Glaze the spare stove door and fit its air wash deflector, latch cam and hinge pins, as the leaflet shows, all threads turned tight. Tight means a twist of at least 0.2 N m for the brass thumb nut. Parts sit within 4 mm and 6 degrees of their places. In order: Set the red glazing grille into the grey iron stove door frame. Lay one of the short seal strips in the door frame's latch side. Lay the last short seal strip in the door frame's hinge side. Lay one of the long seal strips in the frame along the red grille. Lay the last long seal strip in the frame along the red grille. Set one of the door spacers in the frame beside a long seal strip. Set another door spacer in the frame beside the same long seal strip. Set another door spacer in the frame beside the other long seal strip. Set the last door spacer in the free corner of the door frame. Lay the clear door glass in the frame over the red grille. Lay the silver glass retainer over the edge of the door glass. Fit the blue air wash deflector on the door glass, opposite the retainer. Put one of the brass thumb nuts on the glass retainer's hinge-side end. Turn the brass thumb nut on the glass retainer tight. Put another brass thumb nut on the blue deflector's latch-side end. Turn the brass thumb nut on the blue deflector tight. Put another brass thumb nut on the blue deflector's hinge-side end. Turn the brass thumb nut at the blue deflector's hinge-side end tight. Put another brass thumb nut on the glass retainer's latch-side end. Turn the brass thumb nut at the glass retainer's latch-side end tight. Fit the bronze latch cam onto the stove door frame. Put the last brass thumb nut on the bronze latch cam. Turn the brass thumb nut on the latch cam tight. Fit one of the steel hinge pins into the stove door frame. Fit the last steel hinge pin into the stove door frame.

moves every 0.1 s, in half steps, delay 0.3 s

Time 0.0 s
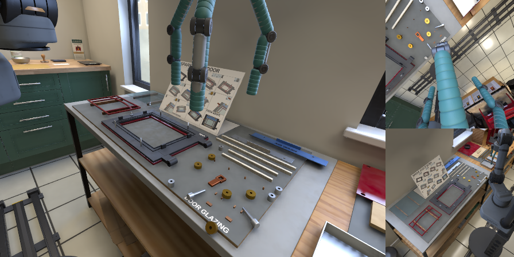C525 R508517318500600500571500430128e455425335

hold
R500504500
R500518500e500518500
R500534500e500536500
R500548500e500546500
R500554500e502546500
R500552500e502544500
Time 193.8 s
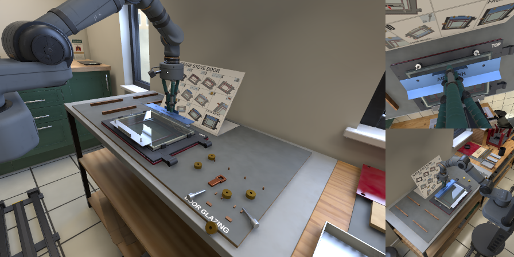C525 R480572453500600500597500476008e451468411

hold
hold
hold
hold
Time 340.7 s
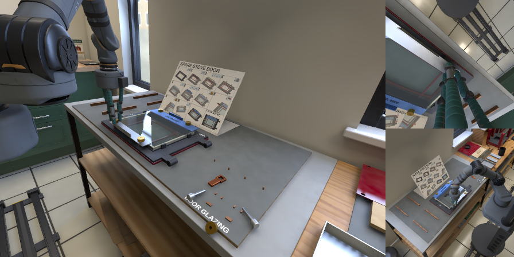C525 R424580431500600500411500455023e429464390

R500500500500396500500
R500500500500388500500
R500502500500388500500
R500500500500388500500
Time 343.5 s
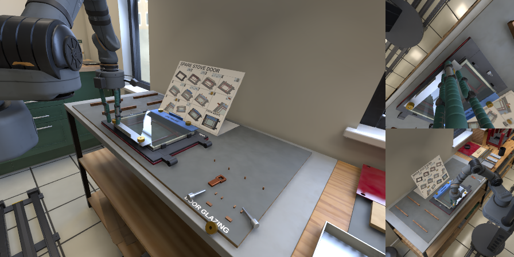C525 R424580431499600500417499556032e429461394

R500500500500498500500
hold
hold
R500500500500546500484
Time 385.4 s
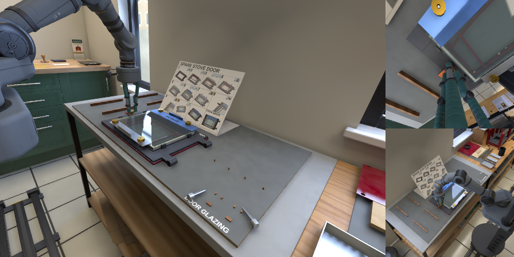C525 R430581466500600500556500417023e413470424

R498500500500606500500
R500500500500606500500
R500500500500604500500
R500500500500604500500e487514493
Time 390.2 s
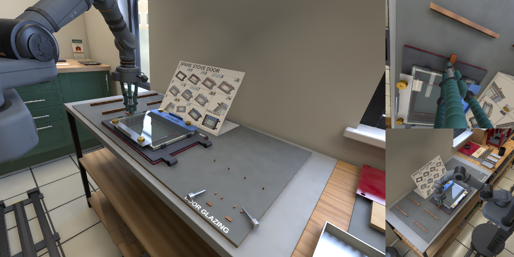C525 R430581466500600500490500600024e419467425

R498500500500612502490
R498500500500612500500
R498500500500610500500
R498500500500610502500
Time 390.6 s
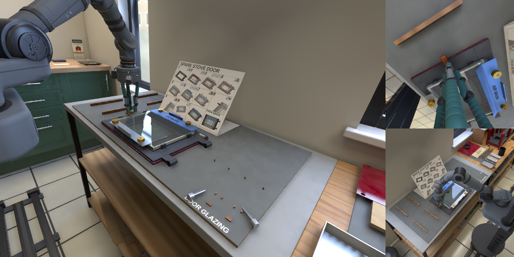C525 R430581466500600500567500575023e417468425

R498500500500610500500
R498500500502610500500
R498500500502610500500
R498500500500612500500
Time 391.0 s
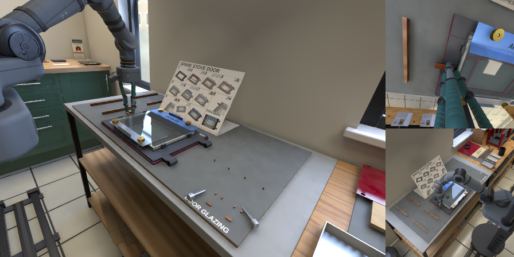C525 R430581466500600500600500502023e415469425

R498500500500612500500e485508495
R498500500502612500500
R498500500500610500500
R500500500500610500500
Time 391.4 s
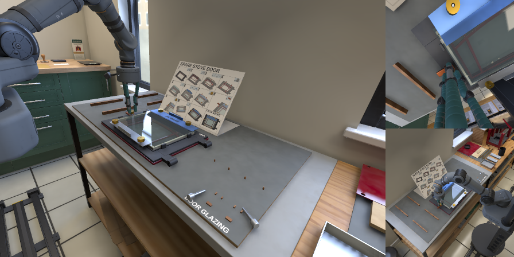C525 R430581466500600500569500428023e413470424

R500500500502612500500
R500500500500612500500
R500500500500612500500
R500500500500610500500
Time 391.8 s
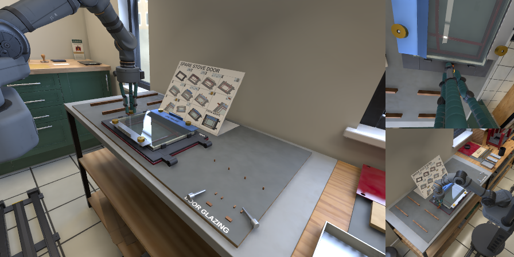C525 R430581466500600500494500400023e411472423

R500500500500612500500
R500500498500610500500e489512493
R500500498500610500500
R500500498500610500500
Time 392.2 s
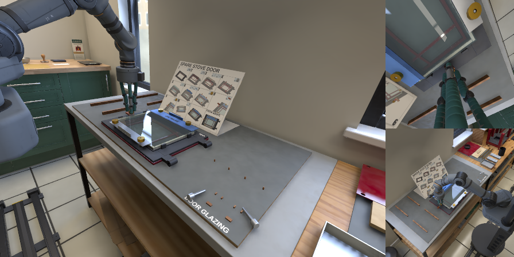C525 R430581466500600500423500437023e410473423

R500500498500598500510
R500500498500518500509
R500500498500436500500
R500498500500396500500
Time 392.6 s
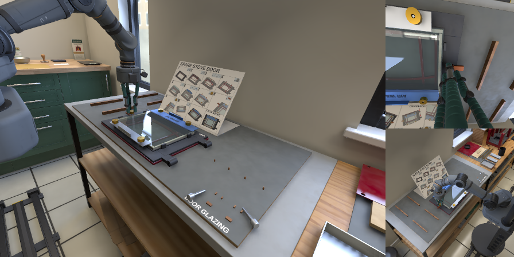C525 R430581466500600500400500510024e408476422

R502500502500388500500
R500500500500388500500
R500500500500390500500
R500500500500388500500
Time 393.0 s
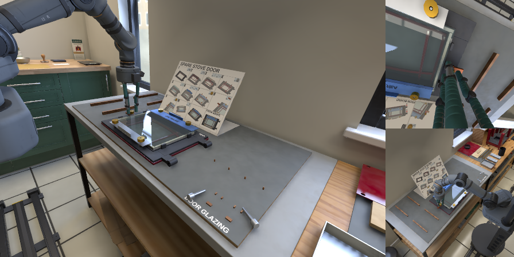C525 R430581466500600500413500450033e410474423

R500500502500388500500e504496502
R500498502500388502500
R498498500500388502500
R500500500500388500500
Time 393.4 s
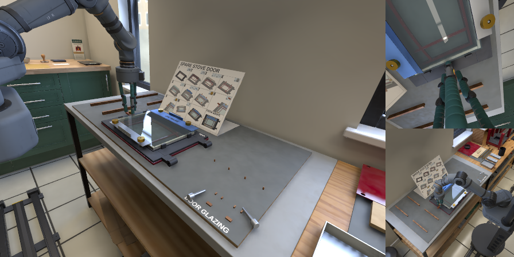C525 R430581466501600500478500402033e411472423

R502502500500388500500
R500500500500388500500
R500500500500388500500
R500500500500390500500
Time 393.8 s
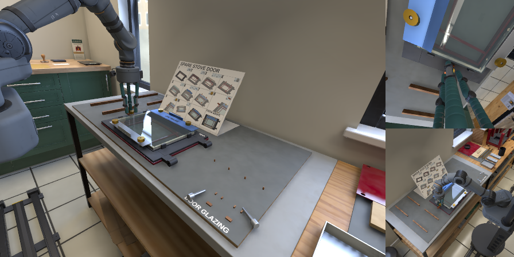C525 R430581466500600500557500418032e413470424

R500500500500388502500
R500500500498390502500
R500498500498390500500
R500498500500390500500
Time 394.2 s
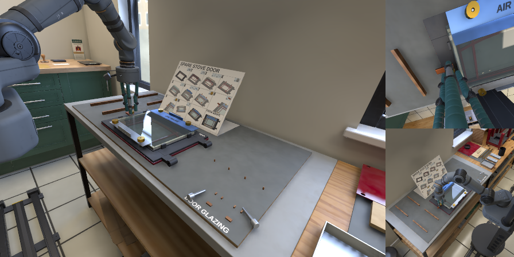C525 R430581466500600501599500487033e415469424

R500500500500388500500
R500502500500388500500e504500502
R500500500500390500500
R498500500500388500500
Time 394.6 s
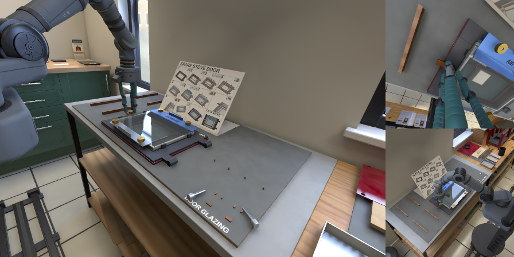C525 R430581466500600500576500565033e417468425

R500500500500388500500
R502500500500390500500
R502500500498390500500
R500500500498390500500
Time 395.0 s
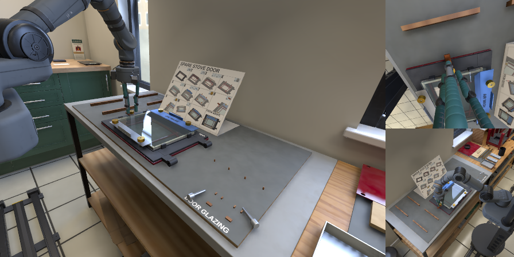C525 R430581466500600500503500600032e418467425

R500500500500398500500
R500500500500436502500
R500500500500476502500
hold
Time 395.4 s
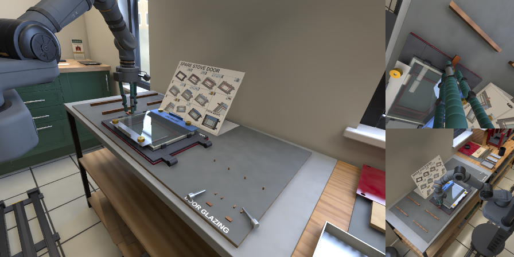C525 R430581466501600500431501572033e420467424

hold
R500500500500548500484
R500500500502594498500
R500500500500610498500e482498502
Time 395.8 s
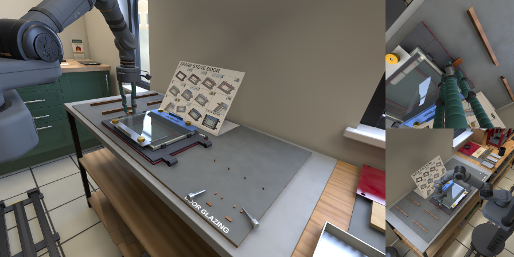C525 R430581466500600500423500564033e421467424

R500500500500612500500
R498498500500612500500
R498498500500612500500
R498498500500610500500
